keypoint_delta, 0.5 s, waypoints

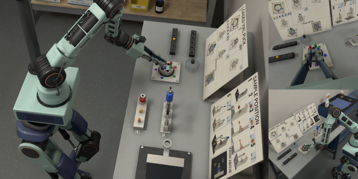R 153 1463 1390, 82 57 -7, -9 0 -100, 12. Base. Camera 1536, 1 77 64, 100 -2 0

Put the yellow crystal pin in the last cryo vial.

R501489502501500504500500495
